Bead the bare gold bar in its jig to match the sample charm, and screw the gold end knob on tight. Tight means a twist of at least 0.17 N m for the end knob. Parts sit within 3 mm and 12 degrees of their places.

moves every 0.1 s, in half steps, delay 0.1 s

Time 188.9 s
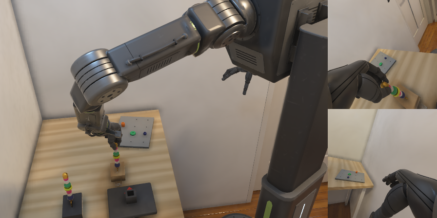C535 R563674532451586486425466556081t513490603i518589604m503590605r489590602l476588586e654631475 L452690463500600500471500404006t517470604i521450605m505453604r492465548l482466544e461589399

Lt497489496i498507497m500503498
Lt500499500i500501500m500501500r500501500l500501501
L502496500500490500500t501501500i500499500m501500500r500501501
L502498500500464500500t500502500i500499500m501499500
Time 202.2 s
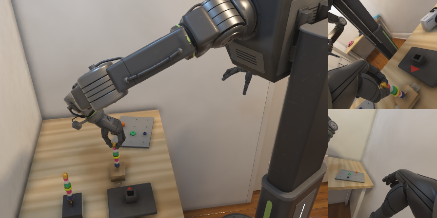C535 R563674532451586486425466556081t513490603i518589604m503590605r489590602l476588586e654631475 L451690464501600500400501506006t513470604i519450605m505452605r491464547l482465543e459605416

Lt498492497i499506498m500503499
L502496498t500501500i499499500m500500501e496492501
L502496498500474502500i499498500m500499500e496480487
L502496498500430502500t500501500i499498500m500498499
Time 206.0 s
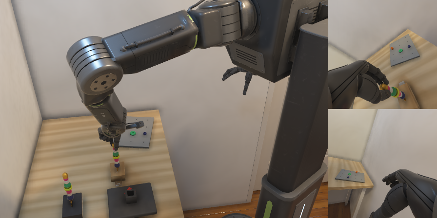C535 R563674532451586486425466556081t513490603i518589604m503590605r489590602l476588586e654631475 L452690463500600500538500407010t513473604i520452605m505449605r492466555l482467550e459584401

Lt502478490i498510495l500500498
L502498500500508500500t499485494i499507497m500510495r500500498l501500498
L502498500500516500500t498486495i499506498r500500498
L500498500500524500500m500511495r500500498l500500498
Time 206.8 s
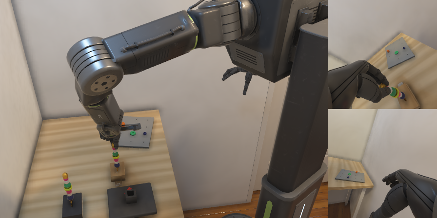C535 R563674532451586486425466556081t513490603i518589604m503590605r489590602l476588586e654631475 L452690463500600500524501403004t515469604i519455605m505450605r492467550l482467545e459584401

L502500500498532500500
L500500498498532500500t495486494r500499499l500499499e515518480
L498498498498552500500t494487495e517528481
L498498498500582500500t494485493i499507497m501510495r500499499
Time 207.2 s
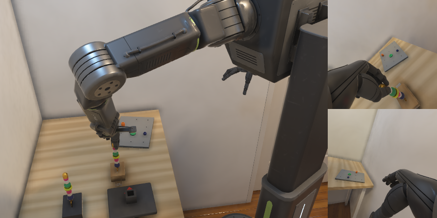C535 R563674532451586486425466556081t513490603i518589604m503590605r489590602l476588586e654631475 L452690464500600500510500400004t516469604i520454605m504450605r492467549l482466543e460586399

L498498498502588500500t494481491i498508496m501513493r500499499
L496498499502568500500i499504498m500514493
Lt500480490i499506497m499513494r500499499
hold
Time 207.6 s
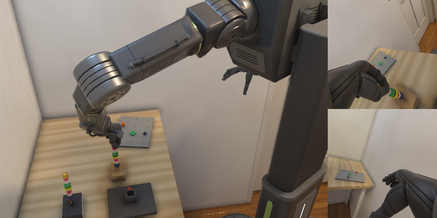C535 R564674532450586486425466556081t513490603i518589604m503590605r489590602l476588586e654631475 L453690463500600499469500405000t515464602i518459603m507449605r492465547l482465543e462591398

Lt500483492r499499500
Lt500485493i498507498m498512495
Lt499486493
L497498504t499489495i497507497m498511496
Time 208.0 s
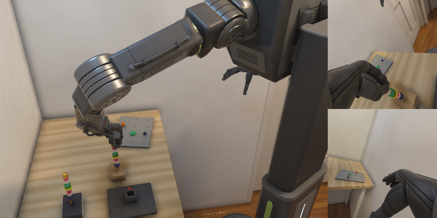C535 R564674532450586486425466556081t513490603i518589604m503590605r489590602l476588586e654631475 L453690463500600500462500407000t516463602i520457604m507449605r491464547l482465543e462592398

L503498505t498491497i498506498m498510497
L511498508t498494498i499504498m499508497
L520496512t498496499i500503499m500506498
L526496513t498498499i500501499m500504498
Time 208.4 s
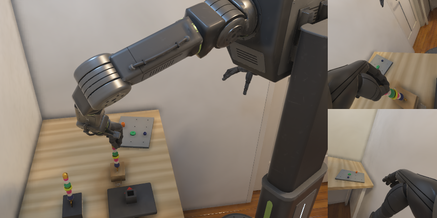C535 R563674532450586486425466556081t513490603i518589604m503590605r489590602l476588586e654631475 L453690463500600500462500407000t515465603i520457605m505451605r491464547l482465543e462591398

L522494512t498500500i500501500m500502499
L515496507502500500500t499505502i500495501m500498501r501501504l501502503
Lr501502508l501502507
hold
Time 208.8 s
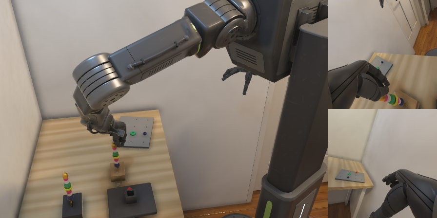C535 R563674532451586486425466556081t513490603i518589604m503590605r489590602l476588586e654631475 L456690465500600500463500407000t513466603i520456605m505454604r491465548l482465544e462591398

Lt500501500
hold
hold
L502490500
L502480500
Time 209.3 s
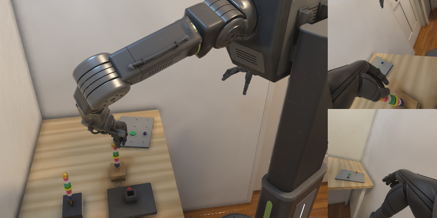C535 R563674532451586486425466556081t513490603i518589604m503590605r489590602l476588586e654631475 L456690465500600500463500407004t513469604i520452605m505452605r492466555l482467550e462591398

L496468499
L490462496
L479466492
L471476489
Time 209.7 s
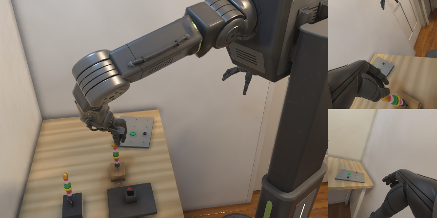C535 R563674532451586486425466556081t513490603i518589604m503590605r489590602l476588586e654631475 L456686465500600500463500407004t513469604i520452605m505452605r492466555l482467550e462588397

L475486492
hold
hold
hold
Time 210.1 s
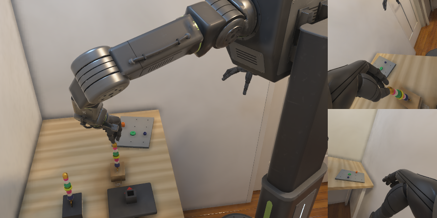C535 R563674532451586486425466556081t513490603i518589604m503590605r489590602l476588586e654631475 L452683463500600500463500407004t513469604i520452605m505452605r492466555l482467550e462586396

L502498500
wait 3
Le505506493
hold
Le510518489
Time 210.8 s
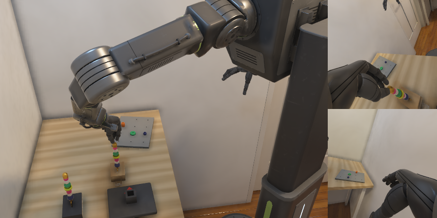C535 R563674532451586486425466556081t513490603i518589604m503590605r489590602l476588586e654631475 L452683463500600501463500407004t513469604i520452605m505452605r492466555l482467550e462586396

Le513516486
Le514524486
Le517524483
Le521530481
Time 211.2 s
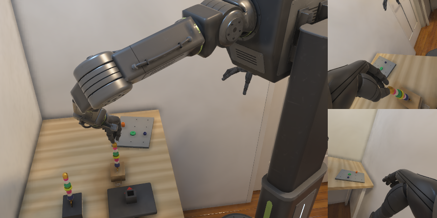C535 R563674532451586486425466556081t513490603i518589604m503590605r489590602l476588586e654631475 L452683463500600500462500407004t513469604i520452605m505452605r492466555l482467550e464589394

Le526536478
L502498500e535548475
Le543560473
Le553572472
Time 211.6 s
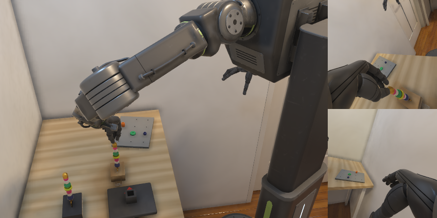C535 R563674532451586486425466556081t513490603i518589604m503590605r489590602l476588586e654631475 L452683463500600501462501407005t513469604i520452605m505452605r492466555l482467550e467594391

Lt500504500i500496500m500496500e559578477
L498498498t500509500i500491500m500490500e549566486
Lt500510500i500490500m500489500e534546493
hold
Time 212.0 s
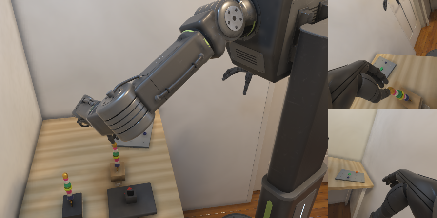C535 R563674532451586486425466556081t513490603i518589604m503590605r489590602l476588586e654631475 L452683463500600501462501407012t513473604i520448605m505448605r492466555l482467550e475605388

Lt500504500
hold
L502500500500490500500
L502500500498452500500
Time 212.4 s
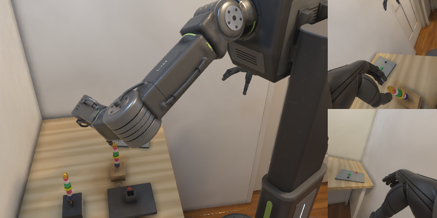C535 R563674532451586486425466556081t513490603i518589604m503590605r489590602l476588586e654631475 L452683463500600500463500407027t513480604i520441605m505441605r492466555l482467550e478608387

L502500498498412500500e527480462
L506500501498380500500e559504453
L508500503502374500500
L505510505506404503500
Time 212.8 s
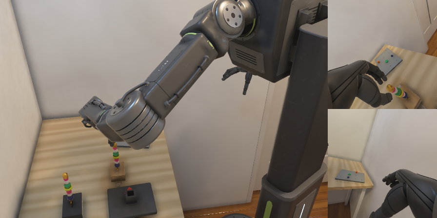C535 R563674532451586486425466556081t513490603i518589604m503590605r489590602l476588586e654631475 L452684463500600498496498400027t513480604i520441605m505440605r492466555l482467550e481606383

L501524504506440503500
L500534502
L502538502500490502500
L502528502
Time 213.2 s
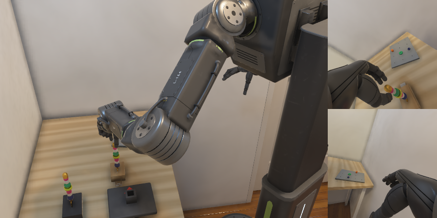C535 R564674532450586486425466556081t513490603i518589604m503590605r489590602l476588586e654631475 L452686463500600500537500407027t513480604i520441605m505440605r492466555l482467550e492615381

hold
L502506500
hold
hold
